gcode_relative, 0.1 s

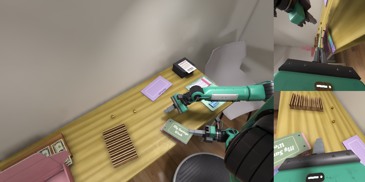R 490 70 74, 33 70 -64, 94 -18 29, 0. L 313 40 48, 74 66 -11, -11 -4 -99, 2. Base. Camera 134 478 983, 52 -31 -80, -59 -81 -6

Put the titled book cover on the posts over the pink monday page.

T2 G91 G1 X2.2 Y0.6 Z-1.6 A0.0 B0.0 C0.0 S0.0
